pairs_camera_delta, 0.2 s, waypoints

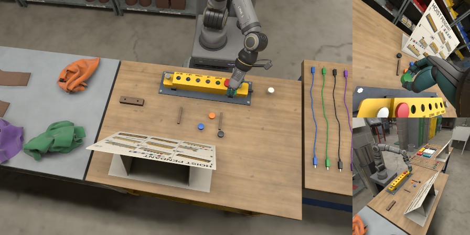R 231 -104 1016, 7 38 92, -64 72 -25, 18, tips 12 23 104, 20 54 105, 6 54 105. Base. Camera 1035, -7 -38 -92

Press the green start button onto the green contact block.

position x=-39 y=-53 z=+25 rotation rx=+0.2 ry=+0.1 rz=+0.1 grip=-15 thumb thumb_x=+3 thumb_y=+24 thumb_z=-8 index index_x=-2 index_y=-13 index_z=-4 middle middle_x=-1 middle_y=-12 middle_z=-5 | base forward=+0 left=+0 turn_left=+0.0
